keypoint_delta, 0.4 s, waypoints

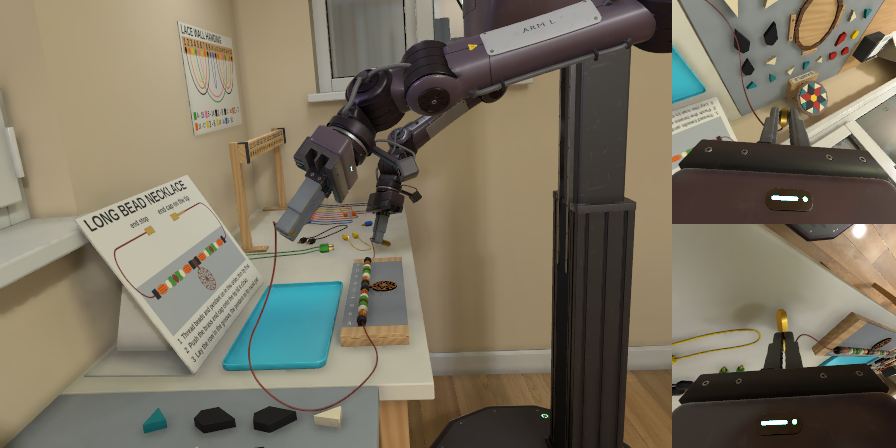R 78 381 1340, -30 86 -42, 48 -24 -84, 4. L -72 157 638, -60 69 -40, -7 -55 -83, 14. Base. Camera 417, -2 24 97, 100 8 0

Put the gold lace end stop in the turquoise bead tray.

R481489468540524550536531556 L476534593511532537512517532 B500500500
